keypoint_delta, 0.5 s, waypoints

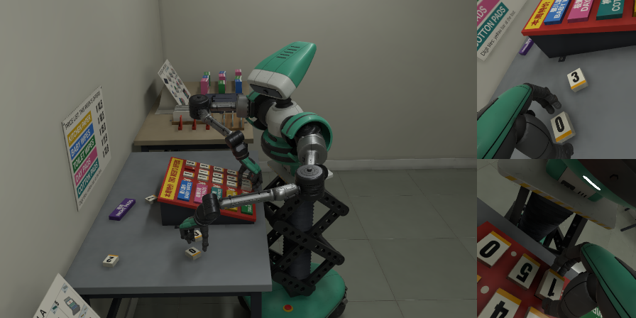R 22 912 1784, -26 97 -1, 97 26 2, 42, tips 14 17 124, 23 74 125, 6 74 126, -10 43 56, -22 42 51. L -158 916 1351, 1 100 0, 69 0 -72, 57, tips 15 -11 124, 24 -83 125, 7 -82 126, -10 -40 66, -21 -39 60. Base. Camera 967, -1 41 91, 100 2 0

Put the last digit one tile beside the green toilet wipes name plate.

R498507500515503501486495500t501513498i500495499m500494499r500500500l500500500 L500500500503500497497500503t500500500i500500500m500500500r500500500l500500500 B500500500
